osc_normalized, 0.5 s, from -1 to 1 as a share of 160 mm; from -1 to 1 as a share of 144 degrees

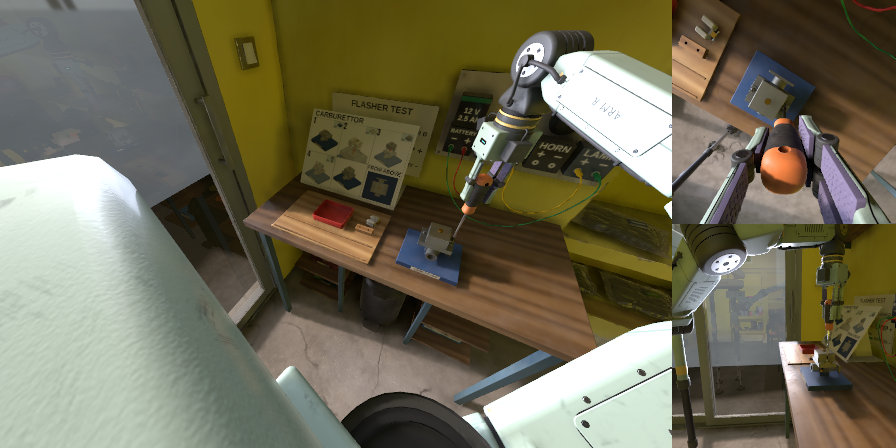R 739 112 1052, 1 2 -100, 73 -68 0, 31. Base. Camera 216 57 1352, 52 50 -69, 69 -73 0

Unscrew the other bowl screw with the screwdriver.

[0.008, -0.031, -0.004, 0.000, 0.000, -0.446, 0.64, 0.000, 0.000, 0.000]
